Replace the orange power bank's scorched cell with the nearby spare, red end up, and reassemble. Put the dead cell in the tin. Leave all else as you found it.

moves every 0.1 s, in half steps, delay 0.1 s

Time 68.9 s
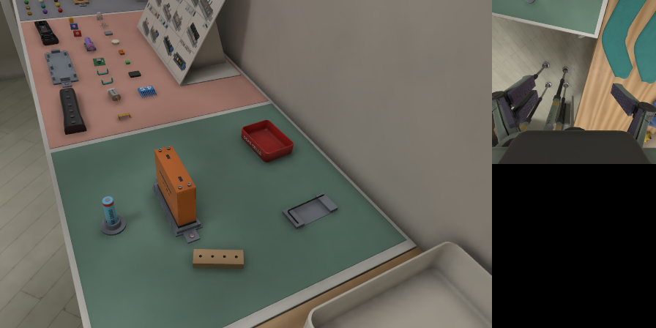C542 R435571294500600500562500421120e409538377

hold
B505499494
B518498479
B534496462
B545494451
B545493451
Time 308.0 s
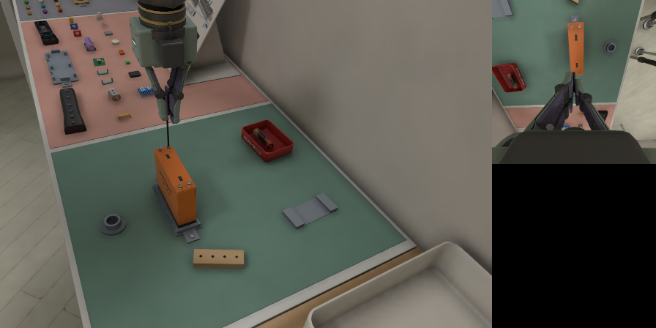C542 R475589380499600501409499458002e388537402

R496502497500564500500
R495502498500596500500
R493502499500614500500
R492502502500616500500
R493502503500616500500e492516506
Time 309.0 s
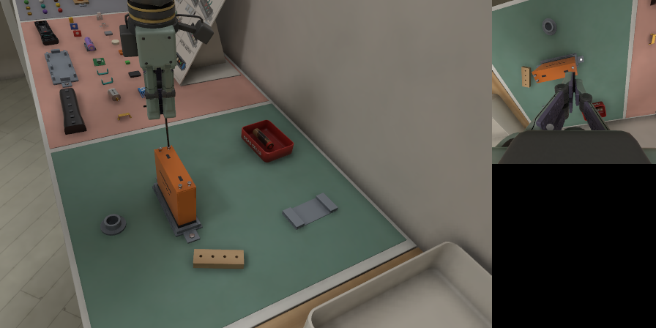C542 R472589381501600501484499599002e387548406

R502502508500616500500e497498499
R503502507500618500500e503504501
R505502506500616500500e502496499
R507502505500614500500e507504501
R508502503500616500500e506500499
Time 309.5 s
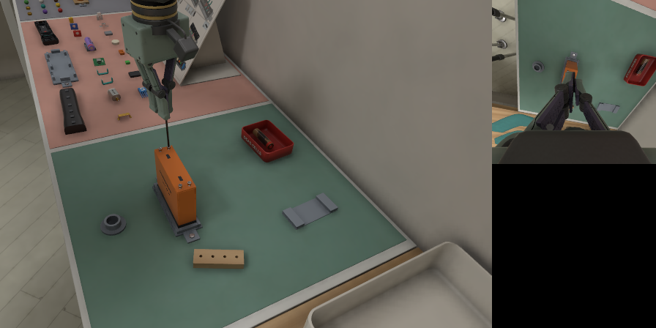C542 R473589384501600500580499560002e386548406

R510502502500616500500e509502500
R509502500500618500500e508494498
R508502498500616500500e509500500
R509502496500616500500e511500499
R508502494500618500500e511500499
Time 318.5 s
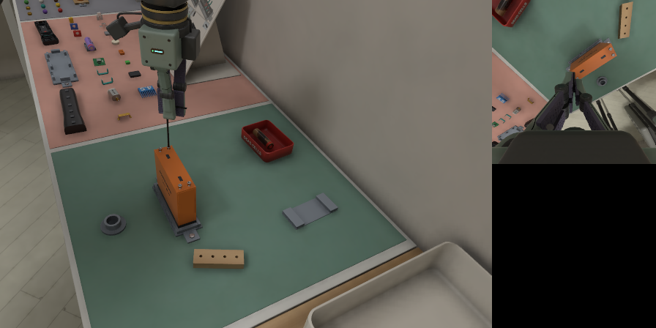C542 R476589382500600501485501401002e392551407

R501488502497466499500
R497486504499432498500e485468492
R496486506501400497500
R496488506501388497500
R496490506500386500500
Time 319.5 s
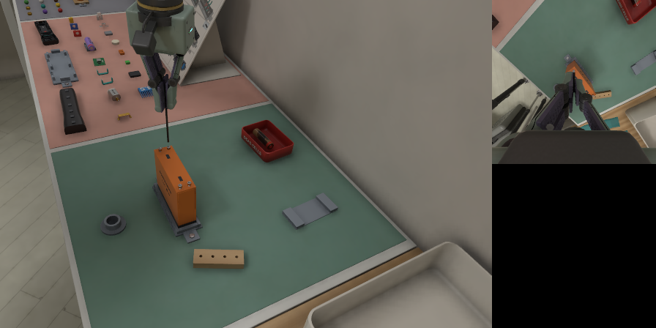C542 R474585383500600501600500495002e387538402

R495500498500384500500e496498500
R496500495500384500500e498502501
R497500495500384500500e498502501
R496500495500382500500e499506503
R497500495500386500500e500500500
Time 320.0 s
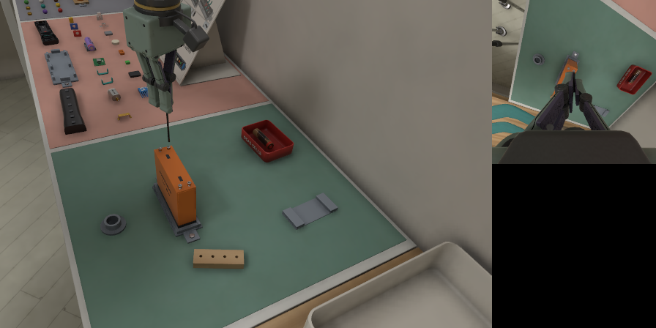C542 R473585383499600501551500586002e386537402

R499500494500382500500e501504502
R499500494500384500500e498492496
R501500493500384500500e500498500
R502500495500382500500e502498499
R505500496500382500500e503502501
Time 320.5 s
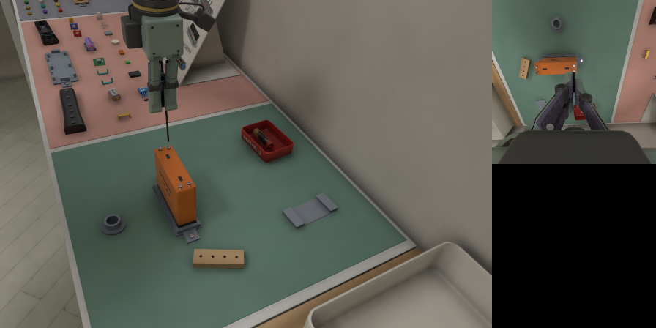C542 R473585381499600500448500585002e386537402

R505500497500382500500e504502500
R505500497500386500500e502498499
R506500499500382500500e504506503
R507500501500380500500e503500501
R507500501500390500500e504506503
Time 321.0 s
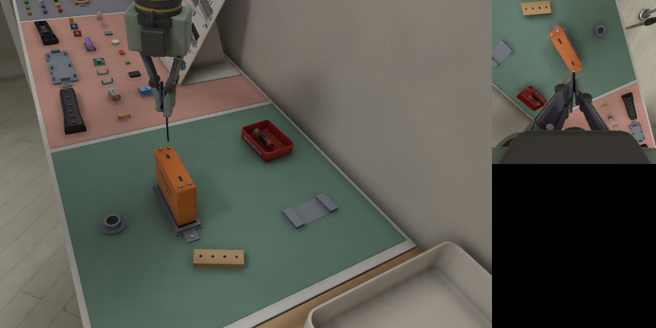C542 R474585380500600499400500494002e387537402

R503500501500430500500
R500500500
R500500500500496500500
hold
hold
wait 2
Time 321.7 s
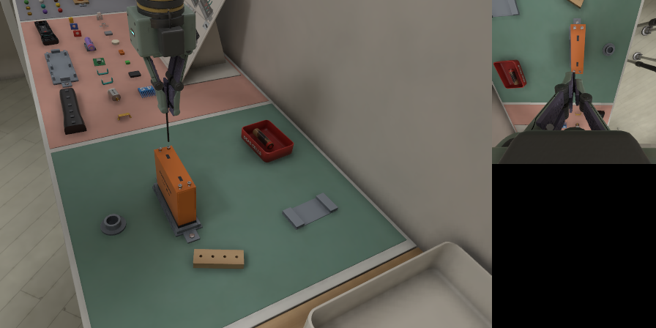C542 R475585381500600499412500453002e388537402

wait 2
R497504499
R497510499501500497500
R499514498
R500514500
R500512500
R500510500
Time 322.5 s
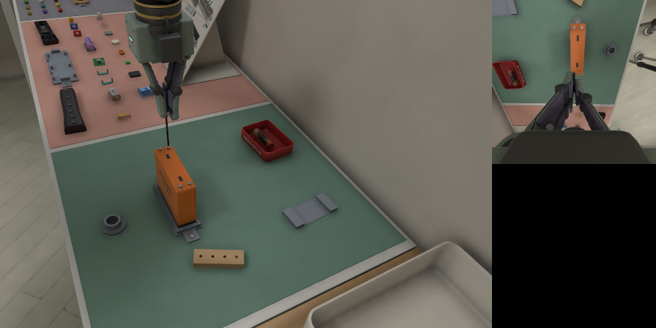C542 R474588380502600500412501453002e387538402

R500508500
hold
hold
R500502500500512500500e503512505
R498502501500530500500
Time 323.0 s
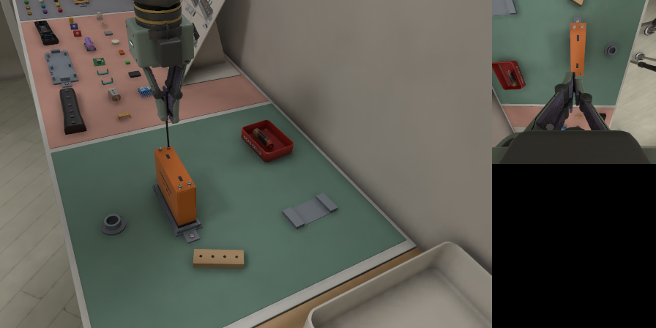C542 R474589380502600500412501453002e386539403

R497502499500564500500
R496502500500596500500
R494502501500616500500
R495502503500618500500e501522506
R495502504500618500500
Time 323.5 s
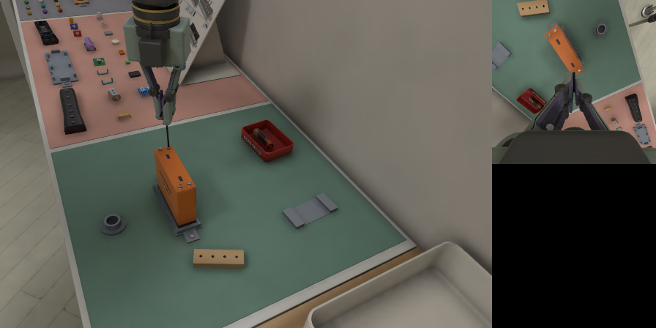C542 R473589380501600499402501518002e388546405

R496502506500618500500e497498499
R496502506500618500500
R498502505500618500500e497494499
R501502506500618500500e502498499
R501502506500616500500e501492497
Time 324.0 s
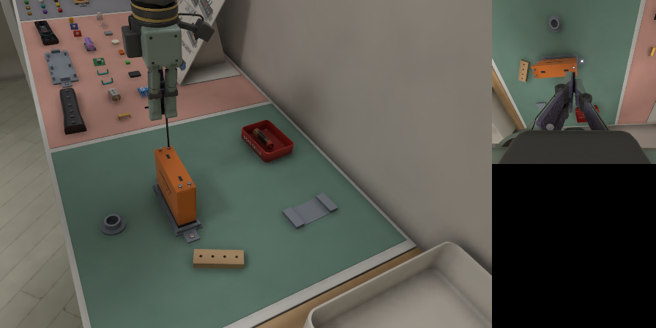C542 R472589382499600499471501596002e388547406

R503502505500618500500e504502500
R504502505500620500500e504494498
R506502504500618500500e507504501
R506502504500618500500e504500500
R507502501498618501500e504502500
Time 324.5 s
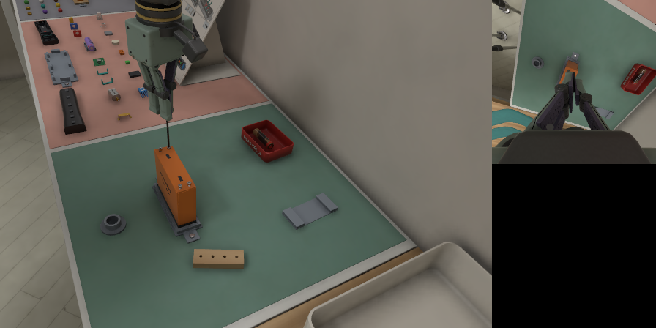C542 R473589383498600501571501570002e389547406

R507502501498618501500e505506502
R508502498500620500500e504500500
R507502497500618500500e505508502
R506502495500618500500e502498499
R506502495498618501500e501506502
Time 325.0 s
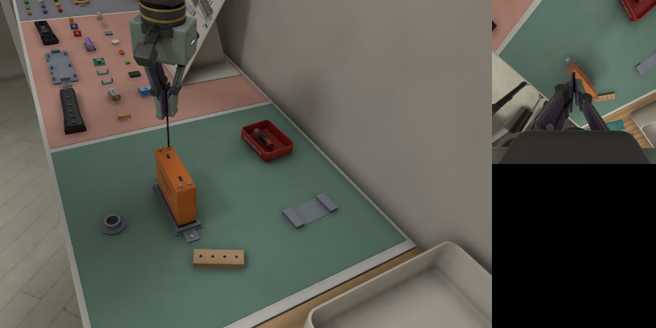C542 R475589383499600502595502470002e390547406

R504502494498616501500e498500501
R504502494497616499500e498504501
R501502493500618500500
R499502494500608500500
R498502496500570500500
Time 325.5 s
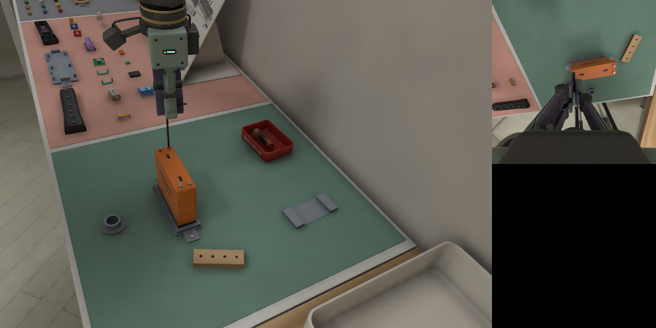C542 R476589382501600502517502402002e391549406

R499502498
R500502500498504501500
hold
R500502500500500500500
hold
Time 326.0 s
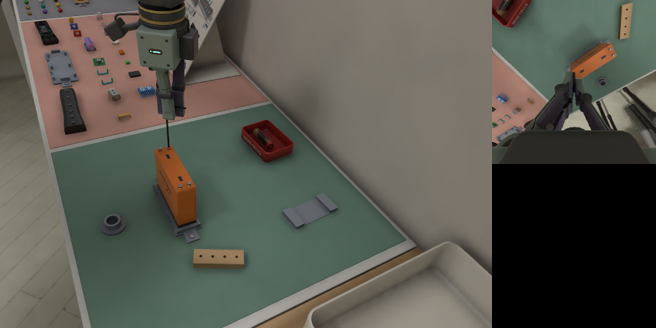C542 R476589382501600501486501401002e391552407

R500500500500496500500
R500496500500486500500
R500488500500468500500
R500484504497432499500
R499486507497400499500e486460489
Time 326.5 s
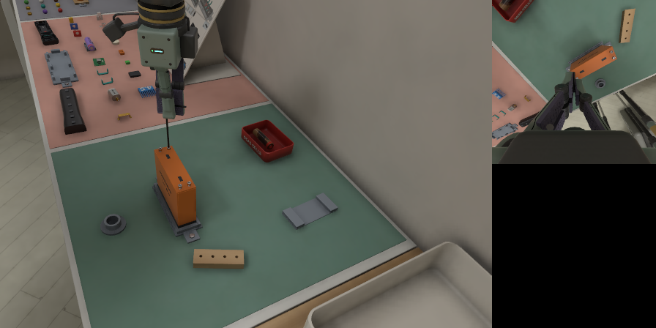C542 R476588381501600501497501400002e391550406

R497490508497386499500e484452485
R496490506500384500500
R495494504500382500500
R495496503499382498500e490474489
R495500503499386498500e491488495
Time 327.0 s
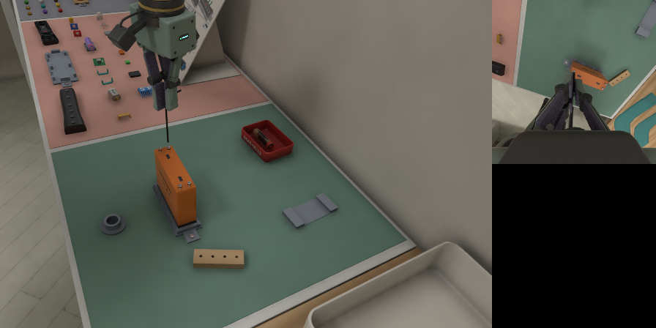C542 R475586383501600501584500445002e388539403

R495500503500384500500e498502501
R493500499498384501500e497498499
R495500498500384500500e498502501
R494500496500382500500e497496499
R496500495500384500500e498502501
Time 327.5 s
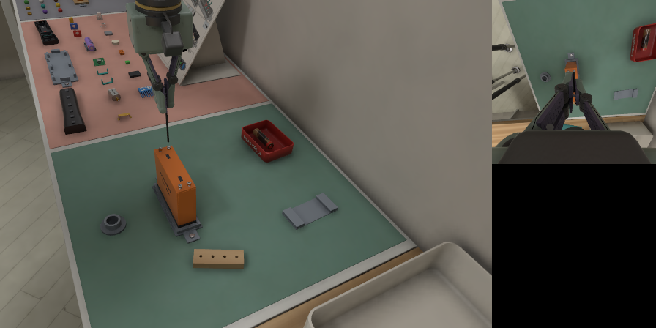C542 R473585383499600501588500548002e386538402

R497500495500382500500e496494497
R499500494500384500500e500500500
R499500494500384500500e500500500
R499500494500382500500e500500500
R502500495500384500500e501504502
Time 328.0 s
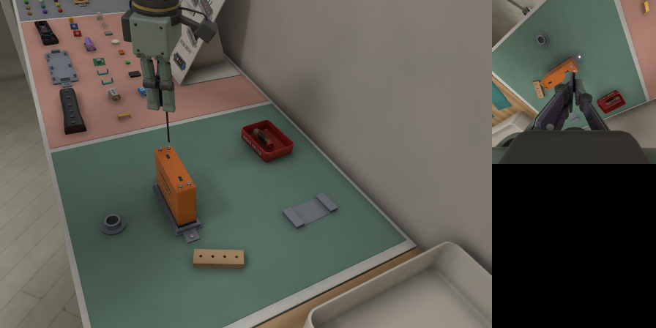C542 R473586382499600500498500600002e386537402

R504500494500382500500e502498499
R505500496500384500500e503502501
R505498497500384500500e503502501
R505500497500384500500e503502501
R506500499500382500500e504504503
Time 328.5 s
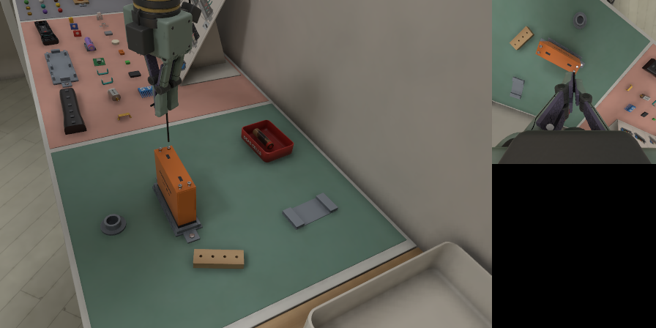C542 R473585380499600499411500546002e387537402

R506500499500382500500e502498499
R505500502500390500500e504508503
R503500501500430500500e505516506
hold
R500502500500496500500
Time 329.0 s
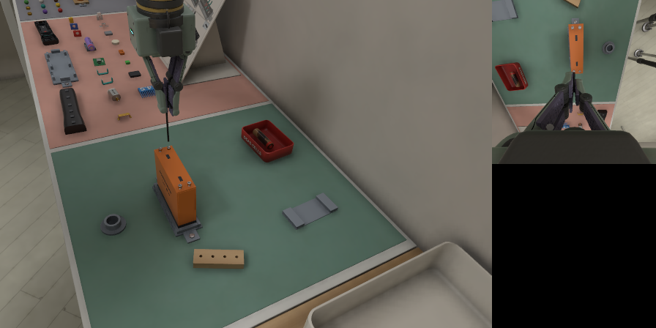C542 R475585380501600499411500455002e388539403

hold
hold
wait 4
R498504501
R499510503497500499500
R501514502
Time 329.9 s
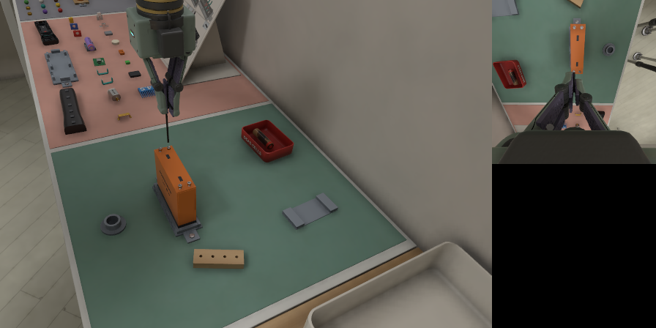C542 R475586381501600499412500453002e388539403

R501514502
R500512500
R500510500
hold
hold
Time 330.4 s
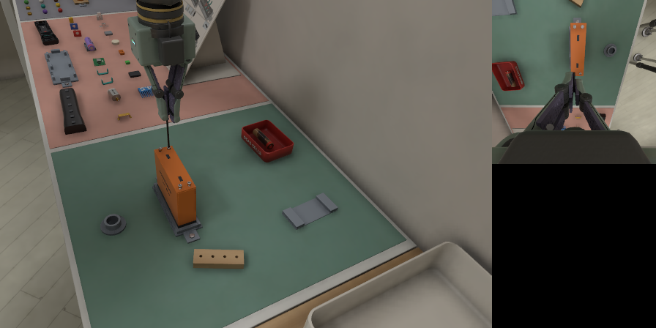C542 R475589381501600498412500453002e387541404

hold
R500502500500512500500
R499502498500530500500
R497502499500564500500
R495502498500598500500
R496502500500616500500e509530509
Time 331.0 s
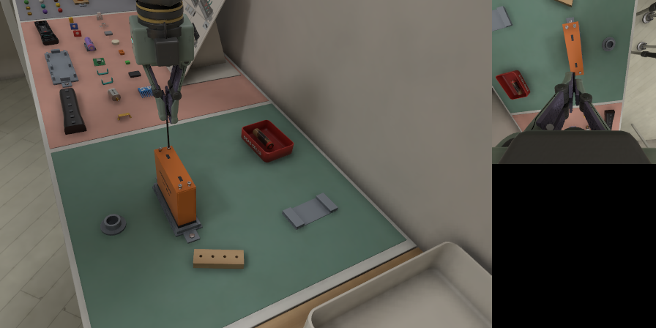C542 R474589381500600498403500476002e388544404

R496502500500618500500e504514505
R496502502500616500500e500500500
R495502504500620500500e500500500
R497502504500618500500e496498500
R498502505500616500500e499496498
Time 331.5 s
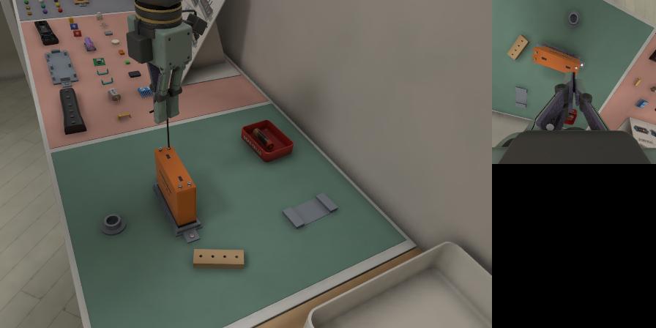C542 R473589381498600499433500574002e389547406

R500502504500618500500e503504501
R501502506500618500500e500500500
R503502505500620500500e501504502
R503502505500618500500e497496499
R504502503500616500500
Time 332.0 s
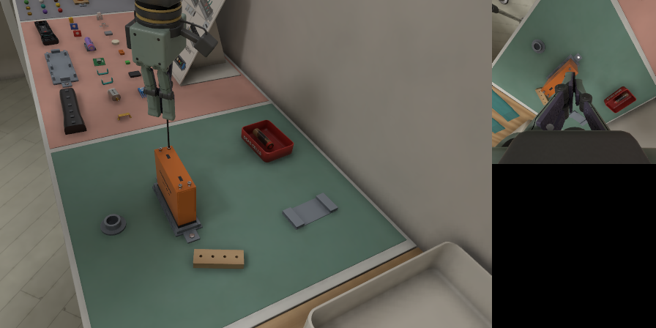C542 R473589382498600501535500594002e389547406

R505502502500618500500e497498499
R505502502500620500500e500500500
R505502502500618500500e498502501
R506502499500618500500e498502501
R506502499500618500500e501506502
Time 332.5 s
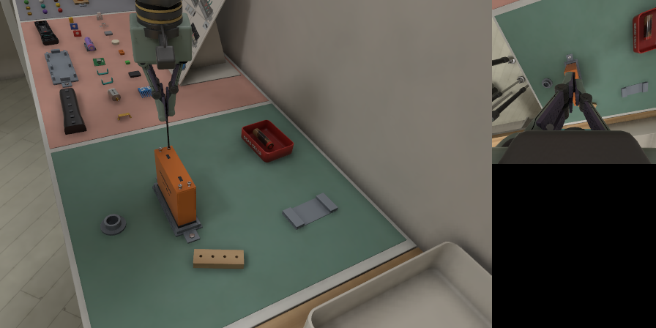C542 R474589383500600503599500513002e389547406

R505502497500618500500e498502501
R505502497500618500500
R505502496500618500500e498502501
R502502495500616500500e500502500
R502502495500618500500
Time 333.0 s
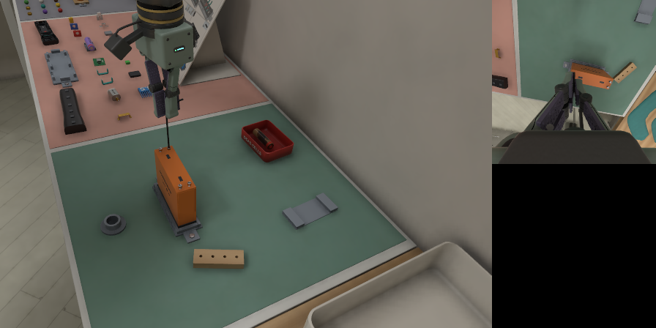C542 R475589383502600502557500418002e389548406

R500502496500608500500
R501502497500568500500
R499502498500528500500
hold
hold
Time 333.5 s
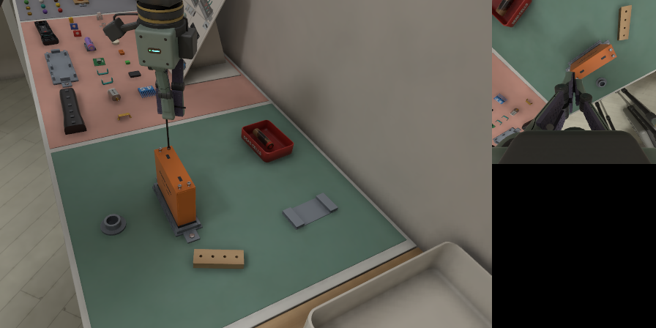C542 R475589382502600500487500401002e391553407

R501502502500478500500
R501500502500458500500
R501496502500466500500
R500488500500480500500
R499486503500452500500e497472493
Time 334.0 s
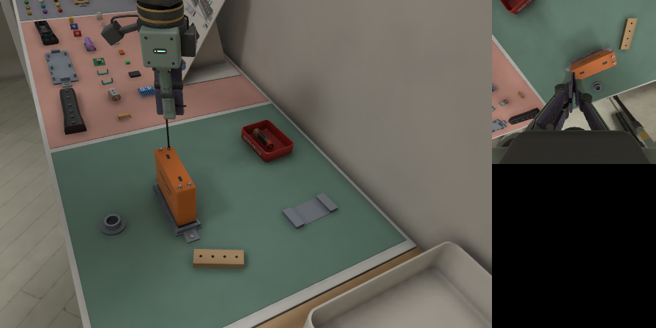C542 R475589382502600500506500400002e390552407

R500486504499414503500e494456487
R499488503499394503500e493452486
R499490498500390500500e492454484
R500494491500392500500e491454482
R501496484499392498500e501474488
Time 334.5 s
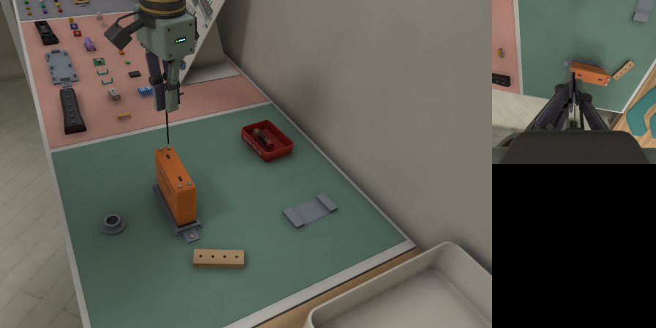C542 R475586382501600501572500431002e389541404

R503498479499392498500e506488495
R504500471500390500500e518502500
R506500466498392501500e517498498
R507500463500390500500e519498498
R506498462500390500500e521502499
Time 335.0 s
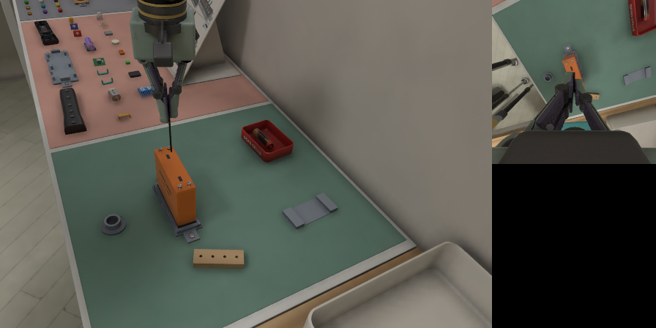C542 R476585376500600501597500524002e391537402

R509498458500390500500e522496496
R510498460498392501500e523500498
R510498460499392498500e522498496
R509500463499388498500e522500496
R509500464500392500500e526508499
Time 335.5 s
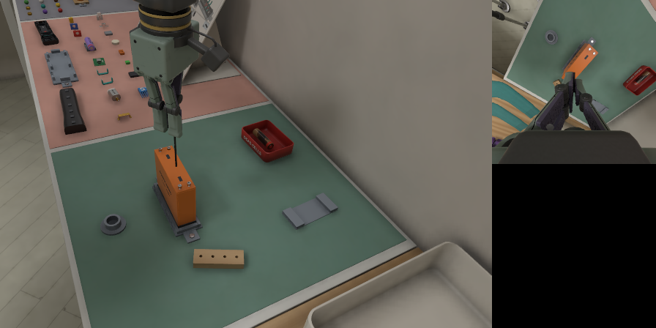C542 R478585365499600500531500595002e397537401

R509500469498392501500e523504498
R509500473500390500500e520498495
R507498479500388500500e514500498
R506500486500392500500e510500497
R505500493500392500500e507506501
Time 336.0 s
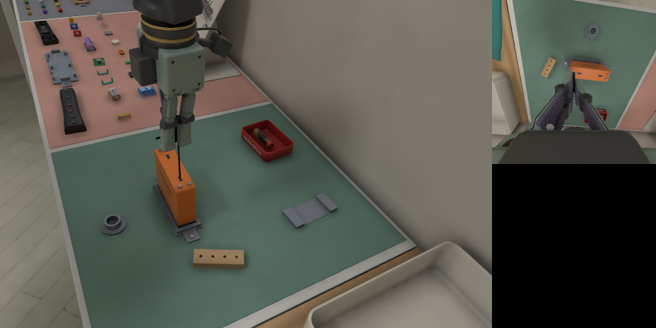C542 R481585357499600500436500577002e403537400

R505500496500390500500e504502500
R505500497500390500500e503502501
R506500499500398500500
R504500500500436500500e496488495
hold
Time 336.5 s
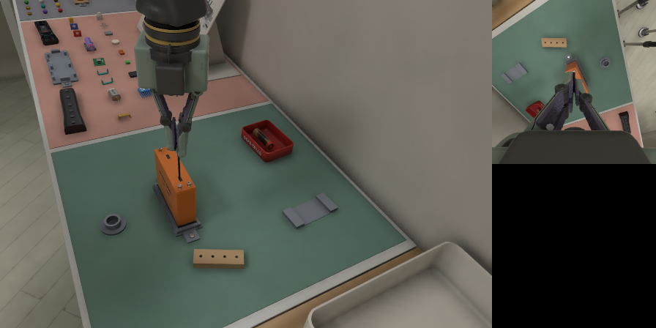C542 R482585356500600499401500488002e404536399

hold
R500500500500500500500
R500500500
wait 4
R500500500500476500500e502508504
R503500501500450500500e504512505
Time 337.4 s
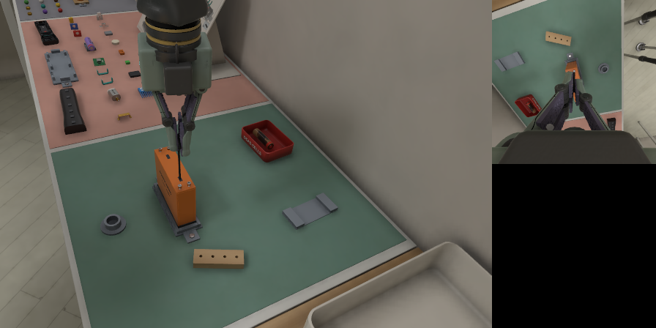C542 R483585356500600499403500478002e404536399

R503500501500442500500
R503500501500446500500
R500498500500466500500
R500500500
R500500500500498500500
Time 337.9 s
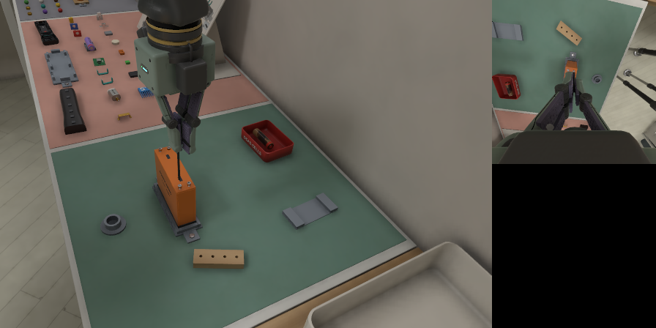C542 R483585356500600499421500439002e403534398

hold
R500500500
hold
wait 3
R501502502499500498500
R499506503497500499500
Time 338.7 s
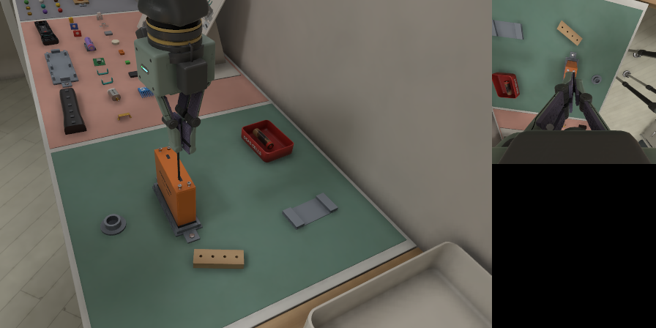C542 R483585356501600499422500438002e403534398

R498508501
R500508500
R501506502
R501506502497500499500
R500506500
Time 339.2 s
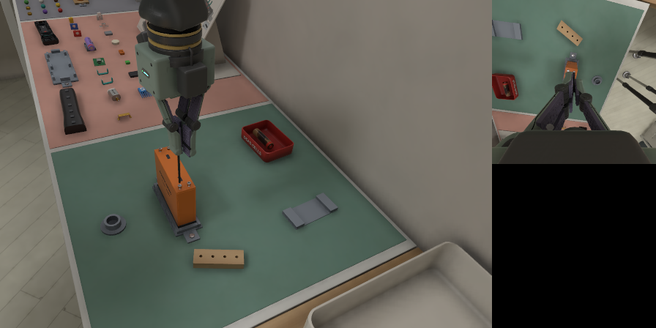C542 R483587357501600498422499438002e403535399

R500508500
R500508500
R500508500
hold
R500502500
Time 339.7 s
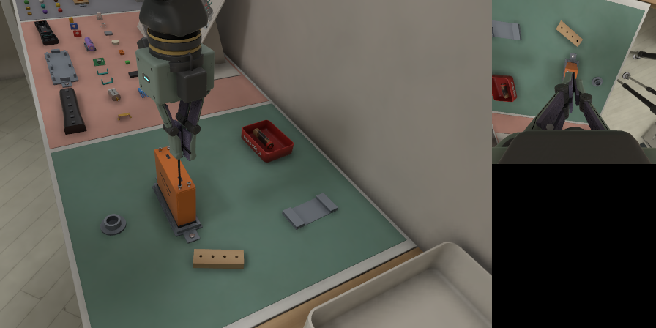C542 R483589357501600497422499438002e402537400

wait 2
R500502500500512500500
R500502500500530500500e506520508
R497502499500564500500
R496502497500598500500
R496502497500614500500
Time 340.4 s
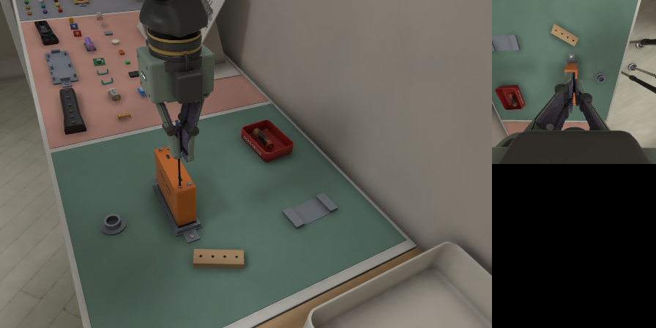C542 R483589356501600497409499459002e404540401

R496502500500620500500
R496502502500618500500e511520504
R496502502500618500500e504504500
R496502502500616500500e502496499
R497502504500618500500e502498499
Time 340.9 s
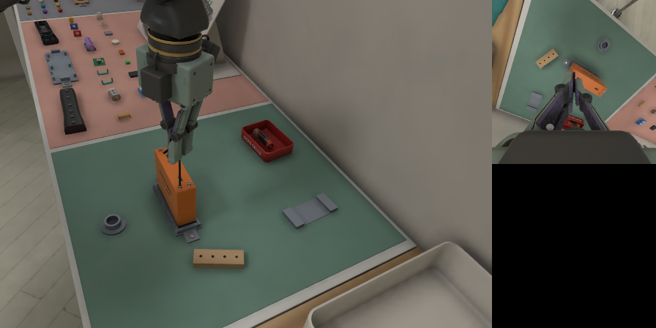C542 R482589356497600498421499561002e407547403

R498502505500618500500e500500500
R500502504500616500500e496490497
R500502504500618500500e497494499
R502502504500616500500e496500502
R502502504500616500500e496502502
